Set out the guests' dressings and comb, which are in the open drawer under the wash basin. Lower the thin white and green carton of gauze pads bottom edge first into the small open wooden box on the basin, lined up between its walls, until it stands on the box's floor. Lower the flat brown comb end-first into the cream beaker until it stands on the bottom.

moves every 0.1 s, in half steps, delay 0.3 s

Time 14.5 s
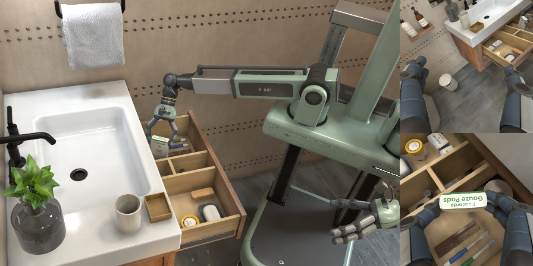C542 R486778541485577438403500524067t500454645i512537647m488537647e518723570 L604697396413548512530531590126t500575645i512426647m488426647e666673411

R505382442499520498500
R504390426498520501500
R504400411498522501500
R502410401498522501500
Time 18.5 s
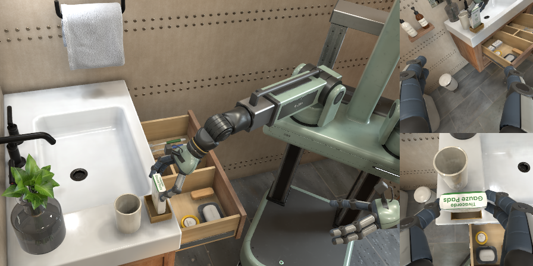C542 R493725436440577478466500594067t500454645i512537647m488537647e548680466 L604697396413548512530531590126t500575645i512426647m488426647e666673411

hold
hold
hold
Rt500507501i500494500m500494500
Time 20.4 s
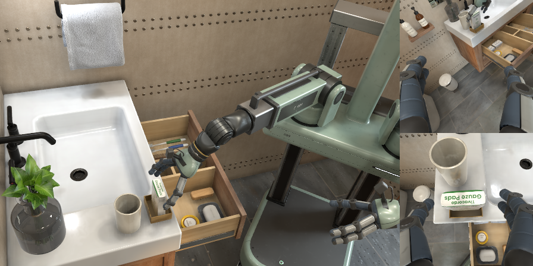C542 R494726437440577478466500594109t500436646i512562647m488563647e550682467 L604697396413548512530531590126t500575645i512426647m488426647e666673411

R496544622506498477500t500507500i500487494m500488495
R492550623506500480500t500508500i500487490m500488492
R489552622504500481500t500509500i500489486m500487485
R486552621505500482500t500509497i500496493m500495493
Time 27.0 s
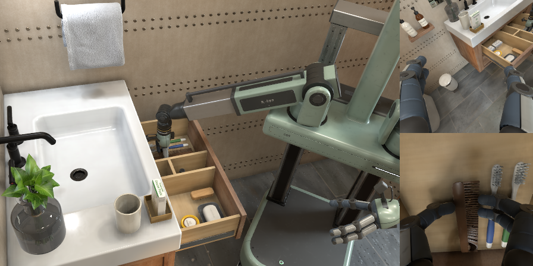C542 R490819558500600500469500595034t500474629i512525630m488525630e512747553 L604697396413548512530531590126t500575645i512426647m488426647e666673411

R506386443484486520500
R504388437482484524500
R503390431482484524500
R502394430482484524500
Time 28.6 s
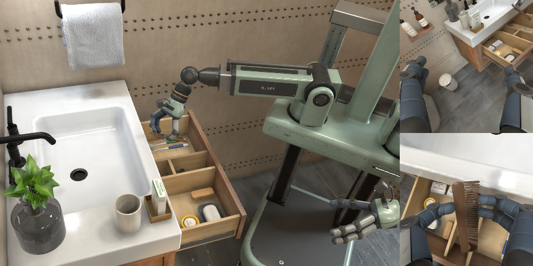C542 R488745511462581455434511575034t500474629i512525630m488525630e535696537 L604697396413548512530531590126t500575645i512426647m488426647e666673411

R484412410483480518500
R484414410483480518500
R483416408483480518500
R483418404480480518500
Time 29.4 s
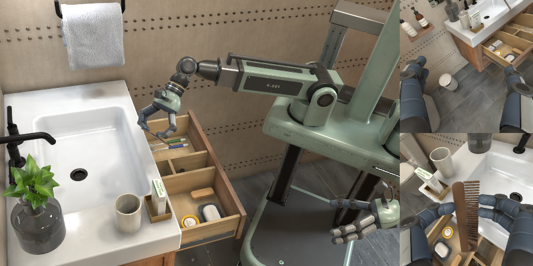C542 R482713478460560430416507554034t500474629i512525630m488525630e531680523 L604697396413548512530531590126t500575645i512426647m488426647e666673411

R478436393479480516500
R478442390478482514500
R477448388477482513500
R477454384477482513500
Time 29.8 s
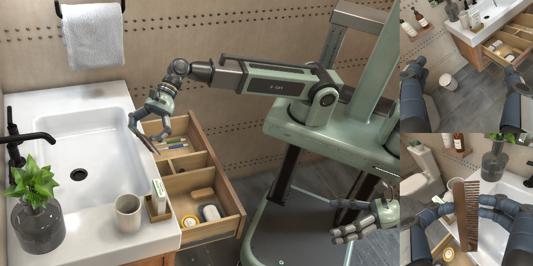C542 R478701459465547419409504542034t500474629i512525630m488525630e525676514 L604697396413548512530531590126t500575645i512426647m488426647e666673411

R476460382476482511500
R477470384475482509500
R478478390477484508500
R483490408480488506500
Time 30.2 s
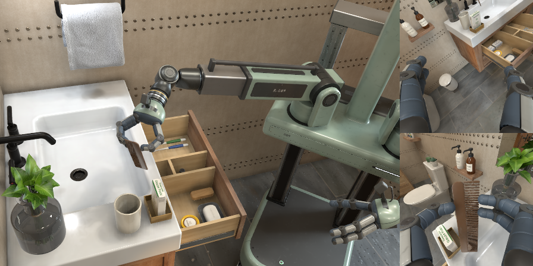C542 R473691438471533410405501531034t500474629i512525630m488525630e516674501 L604697396413548512530531590126t500575645i512426647m488426647e666673411

R487498432483492504500
R494504461489496502500
R499506479
R500504493498500501500
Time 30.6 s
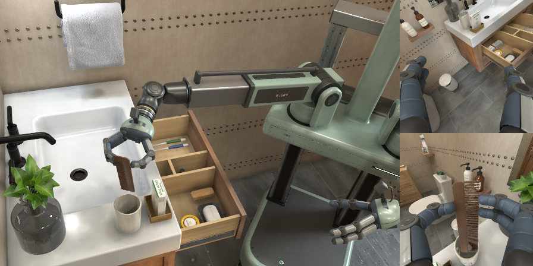C542 R469688419479519404402500522034t500474629i512525630m488525630e506678487 L604697396413548512530531590126t500575645i512426647m488426647e666673411

R501500497
hold
hold
R506514498
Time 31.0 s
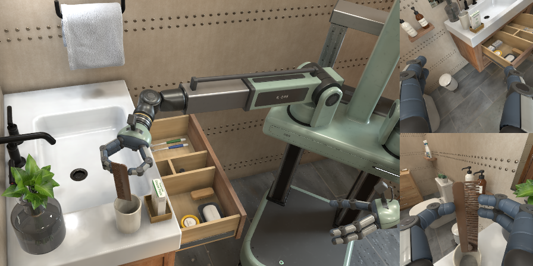C542 R469689415480516403402500520034t500474629i512525630m488525630e504681483 L604697396413548512530531590126t500575645i512426647m488426647e666673411

R511534498
R511562498
R506582498
R502594499
R502594499
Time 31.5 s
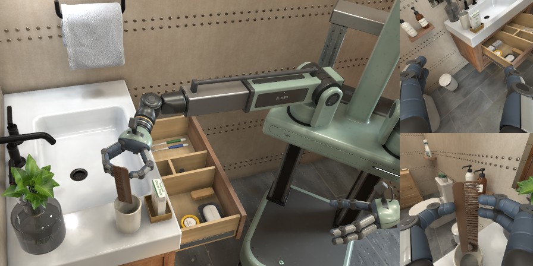C542 R470693415480516403402500521034t500474629i512525630m488525630e505683483 L604697396413548512530531590126t500575645i512426647m488426647e666673411

R502582499
R502566499
R500546500
R500526500
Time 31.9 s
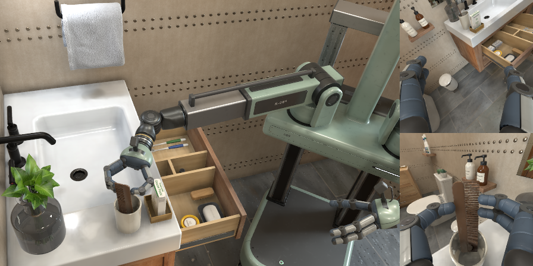C542 R470707414480515403402500521034t500474629i512525630m488525630e506696483 L604697396413548512530531590126t500575645i512426647m488426647e666673411

R500512500
hold
hold
hold
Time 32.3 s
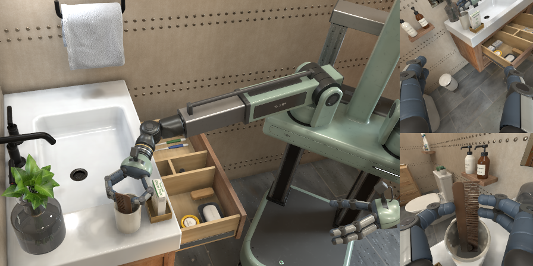C542 R470717414480515403402500521034t500474629i512525630m488525630e505705483 L604697396413548512530531590126t500575645i512426647m488426647e666673411

hold
hold
Rt500502499m500499500
Rt500499500i500499500m500499500
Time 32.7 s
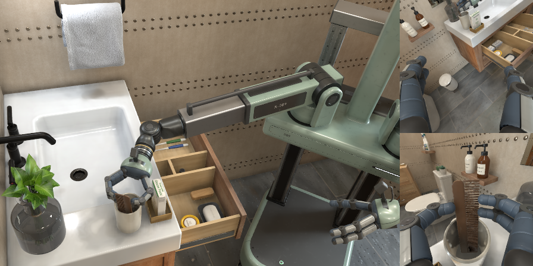C542 R470718414480516403402500521034t500474629i512525630m488525630e505705483 L604697396413548512530531590126t500575645i512426647m488426647e666673411

Rt500498500i500502500m500502500
Rt500495501i500505500m500505500
Rt500493500i500507500m500507500
hold
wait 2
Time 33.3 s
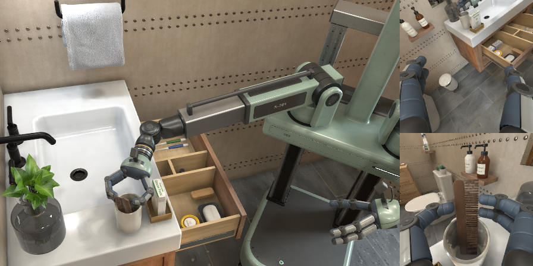C542 R470718414480516403402500521037t500472630i512526630m488527630e505705483 L604697396413548512530531590126t500575645i512426647m488426647e666673411

R503492505
R505484516502498499500
R506468532506500498500
R510450548515500497500
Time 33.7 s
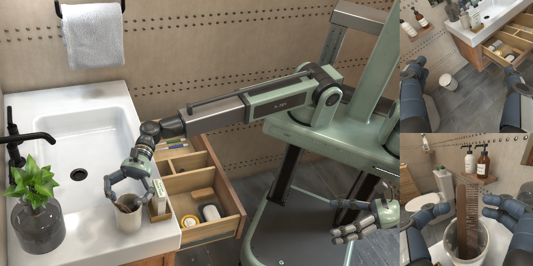C542 R470718414480516403402500521048t500467629i512532630m488532630e505705483 L604697396413548512530531590126t500575645i512426647m488426647e666673411

R513438561524500496500
R514432565532498494500
R513438563534500494500
R510446556534500494500
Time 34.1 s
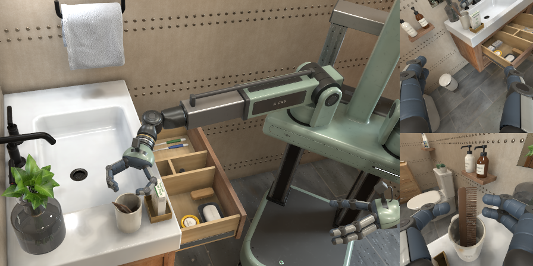C542 R471712421480521404402500520048t500467629i512532630m488532630e506699487 L604697396413548512530531590126t500575645i512426647m488426647e666673411

R510458544527500494500
R506468532521500496500
R505480518512500497500
hold
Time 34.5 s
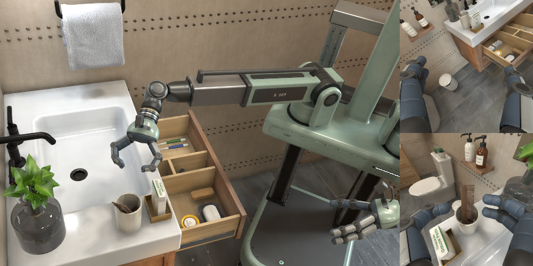C542 R474702432482541411402500520048t500467629i512532630m488532630e508681493 L604697396413548512530531590126t500575645i512426647m488426647e666673411

hold
hold
hold
hold
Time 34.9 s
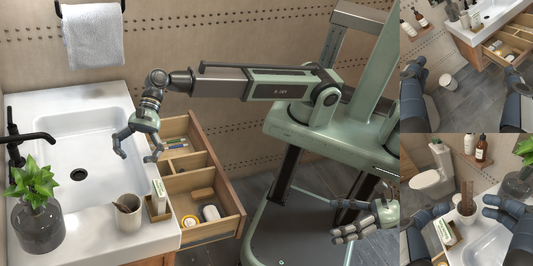C542 R474699435482548414402500520048t500467629i512532630m488532630e509673495 L604697396413548512530531590126t500575645i512426647m488426647e666673411

hold
R502500499
hold
hold
R502498499
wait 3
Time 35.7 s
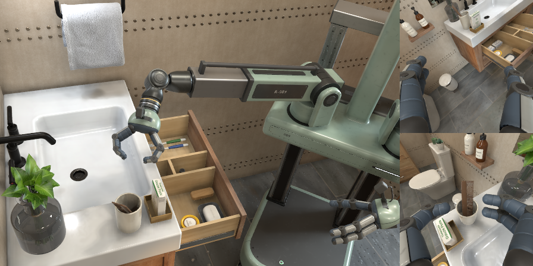C542 R474699435482548414402500520048t500467629i512532630m488532630e509673495 L604697396413548512530531590126t500575645i512426647m488426647e666673411

hold
hold
hold
hold
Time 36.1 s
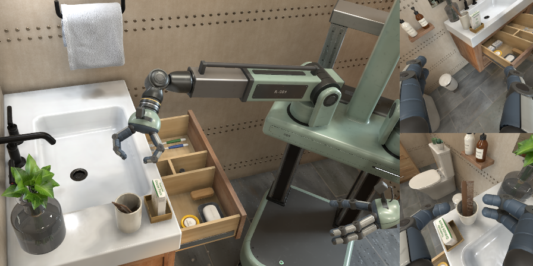C542 R474699435482548414402500520048t500467629i512532630m488532630e509673495 L604697396413548512530531590126t500575645i512426647m488426647e666673411

hold
hold
hold
hold
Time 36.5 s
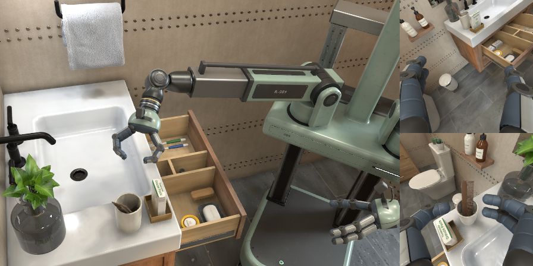C542 R474699435482548414402500520048t500467629i512532630m488532630e509673495 L604697396413548512530531590126t500575645i512426647m488426647e666673411

done
